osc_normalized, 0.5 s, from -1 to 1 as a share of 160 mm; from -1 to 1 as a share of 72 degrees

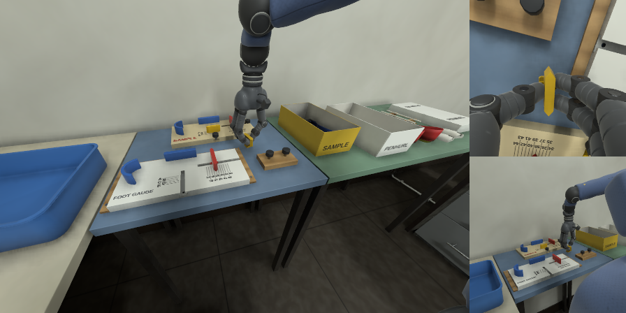R 637 -121 54, 0 1 -100, -32 95 1, 6, tips 0 -13 174, 15 15 177, -15 15 177. Base. Camera 142 -14 335, 80 -9 -59, -11 -99 0

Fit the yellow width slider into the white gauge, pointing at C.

[-0.376, 0.344, 0.278, 0.012, 0.004, 0.273, 1.00, 0.000, 0.000, 0.000, 0.000, 0.000, 0.000, 0.000, 0.000, 0.000, 0.000, 0.000, 0.000]
